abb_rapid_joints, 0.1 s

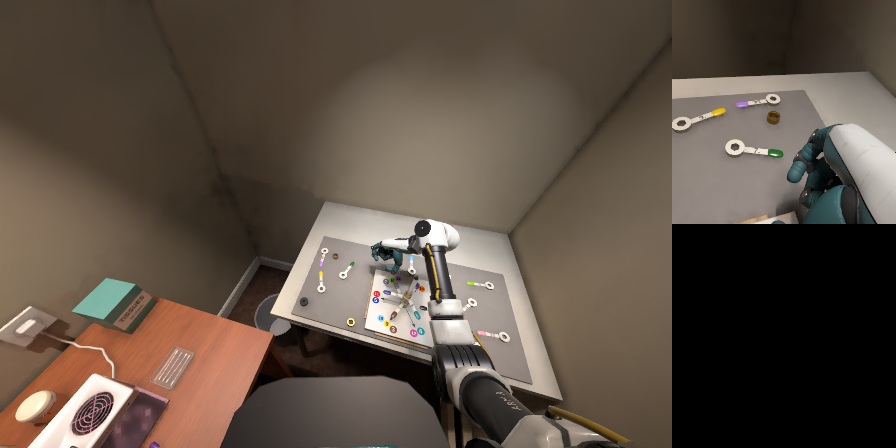R joints 23 11 87 49 -90 -22, 498 -163 880, -26 33 -91, 80 60 -1, 21, tips 17 22 106, 17 72 108, 6 44 74, -10 40 66, -21 39 59. Torso joints 411. Base. Camera 77 -5 1516, 70 -1 -72, -2 -100 0
MoveAbsJ [23.1,10.7,86.9,49.4,-89.8,-22.3], vmax, fine, tool0;
g_MoveTo 20.6;
Set_thumb [16.7,22.2,106.2];
Set_index [16.6,72.0,107.6];
Set_middle [6.4,43.6,73.7];
Set_ring [-9.9,40.0,66.0];
Set_little [-21.0,39.0,59.3];
Set_torso [411.4];
Set_base [0.0,0.0,0.0];

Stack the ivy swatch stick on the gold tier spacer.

MoveAbsJ [26.2,2.6,79.9,42.8,-89.5,-27.9], vmax, fine, tool0;
g_MoveTo 20.8;
Set_thumb [16.5,21.7,106.3];
Set_index [16.6,72.7,107.3];
Set_middle [6.4,43.6,73.8];
Set_ring [-9.9,40.1,65.8];
Set_little [-21.3,39.3,58.6];
Set_base [-0.1,0.1,0.0];
